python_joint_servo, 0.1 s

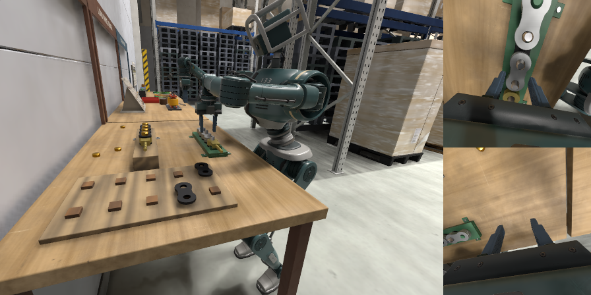R joints 131 96 -104 116 -81 115 34, 301 -451 164, 1 1 -100, -19 -98 -1, 55. L joints 93 1 -86 104 -87 93 5, 312 -80 76, 1 0 -100, -99 14 -1, 48. Torso joints 325. Base. Camera 674 741 307, -44 -83 -33, -89 46 4
right.servo_j([2.291, 1.674, -1.817, 2.028, -1.410, 2.011, 0.598])
right.gripper.move(0.055)
left.servo_j([1.622, 0.025, -1.506, 1.823, -1.510, 1.622, 0.086])
left.gripper.move(0.048)
torso.move(0.325)
base.move(0.000, 0.000, 0.000)

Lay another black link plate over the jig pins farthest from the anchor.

right.servo_j([2.291, 1.672, -1.817, 2.029, -1.410, 2.011, 0.599])
left.servo_j([1.659, 0.090, -1.456, 1.847, -1.457, 1.664, 0.053])
